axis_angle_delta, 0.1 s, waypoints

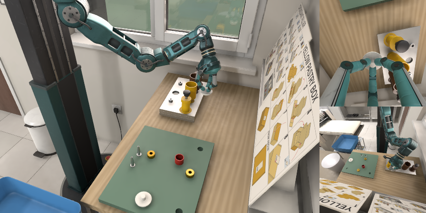R 565 226 179, 0 0 -100, -81 58 0, 10, tips 0 -14 152, 12 7 152, -11 7 152. Base. Camera 793 -720 810, -35 71 -61, 90 44 -1

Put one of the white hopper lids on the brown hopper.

position: -4.8 6.1 0.7; rotation: 0.16 -0.15 -0.98 1.0; gripper: 0.0; thumb: 0.0 0.9 -0.5; index: -1.1 -0.7 -0.7; middle: 0.9 -0.6 -0.5
base: 0.0 0.0 0.0
